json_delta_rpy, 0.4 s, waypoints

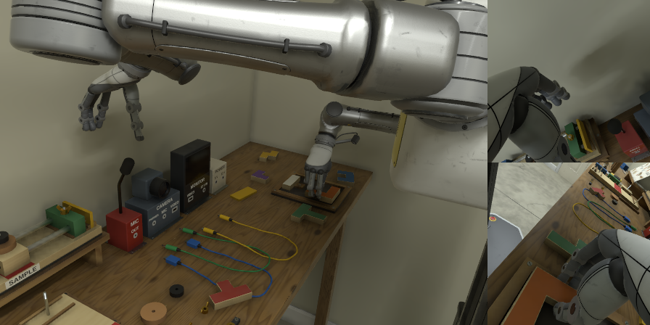R 346 -431 41, -2 0 -100, 9 100 0, 24, tips 15 27 134, 27 67 136, 7 68 135, -11 47 60. L 679 80 330, 0 0 -100, -100 0 0, 104, tips 9 10 133, 25 -112 135, 6 -113 135, -11 -113 131. Base. Camera 107 721 621, 37 -84 -40, -91 -42 6

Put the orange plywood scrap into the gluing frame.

{"right": {"position": {"x": -1.0, "y": 1.5, "z": -7.6}, "rotation": {"roll": -0.2, "pitch": 0.1, "yaw": -0.3}, "grip": 0.09, "thumb": {"thumb_x": 3.0, "thumb_y": 21.0, "thumb_z": -6.0}, "index": {"index_x": -2.6, "index_y": -12.4, "index_z": -4.1}, "middle": {"middle_x": -0.2, "middle_y": -8.4, "middle_z": -3.8}, "ring": {"ring_x": 0.0, "ring_y": 0.1, "ring_z": 0.0}}, "left": {"position": {"x": -0.1, "y": 0.0, "z": 0.1}, "rotation": {"roll": 0.0, "pitch": -0.1, "yaw": 0.0}}, "base": {"forward": -0.1, "left": -0.1, "turn_left": 0.0}}
